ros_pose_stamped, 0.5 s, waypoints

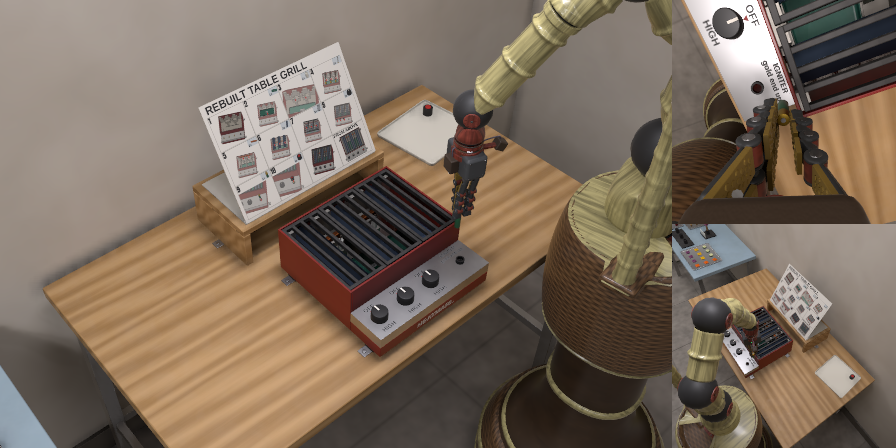R 366 204 213, 0 -1 -100, 90 -43 1, 11. Base. Camera -339 1401 1503, 48 -53 -70, -74 -67 0
pose: {position: {x: 0.3663, y: 0.2044, z: 0.2127}, orientation: {x: 0.844, y: 0.536, z: -0.001, w: 0.004}}
gripper: {position: 0.0113}
base: {forward: 0.0000, left: 0.0000, turn_left: 0.000}

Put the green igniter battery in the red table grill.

pose: {position: {x: 0.3330, y: 0.2286, z: 0.1559}, orientation: {x: 0.831, y: 0.557, z: -0.006, w: -0.001}}
gripper: {position: 0.0068}
base: {forward: -0.0001, left: -0.0006, turn_left: 0.000}
